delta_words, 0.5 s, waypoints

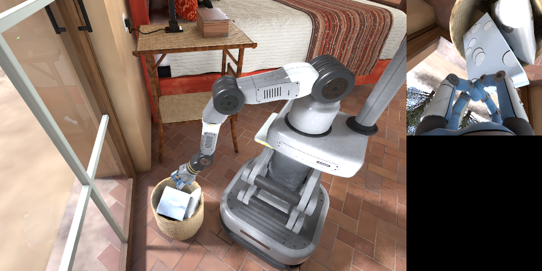R -117 792 544, -55 83 4, -7 0 -100, 0, tips 0 4 92, 4 0 104, 0 8 105, -3 0 104. Camera 1171, 0 68 73, 100 0 0

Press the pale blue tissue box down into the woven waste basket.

R left 4 down 11 away 2 open 4t500491516i506500416m500504414r490500413
